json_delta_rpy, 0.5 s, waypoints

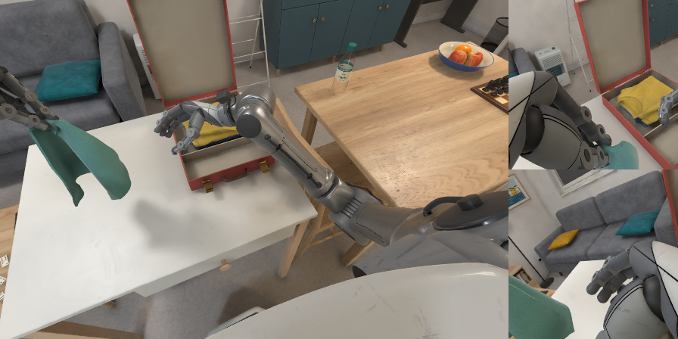R 588 -13 242, -18 86 -48, 98 21 0, 60, tips 12 13 134, 25 89 135, 7 88 135, -11 89 131. L 588 178 372, -11 -41 -91, -96 26 0, 0, tips 17 -40 135, 27 -55 136, 6 -57 135, -11 -51 131. Base. Head -24 53. Camera 123 -29 679, 54 -25 -80, -41 -91 0

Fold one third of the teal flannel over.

{"right": {"position": {"x": 0.7, "y": -0.2, "z": 0.0}, "thumb": {"thumb_x": -0.3, "thumb_y": -0.1, "thumb_z": 0.0}, "index": {"index_x": 0.1, "index_y": 0.7, "index_z": -0.2}, "middle": {"middle_x": 0.0, "middle_y": 0.1, "middle_z": 0.0}}, "left": {"position": {"x": 0.0, "y": 0.1, "z": 0.1}, "thumb": {"thumb_x": 2.8, "thumb_y": -25.1, "thumb_z": -9.8}, "index": {"index_x": -5.3, "index_y": 14.0, "index_z": -5.5}, "middle": {"middle_x": 0.3, "middle_y": 5.9, "middle_z": -2.1}, "ring": {"ring_x": 0.0, "ring_y": -0.5, "ring_z": -0.1}}, "base": {"forward": -0.2, "left": 0.0, "turn_left": 0.0}}
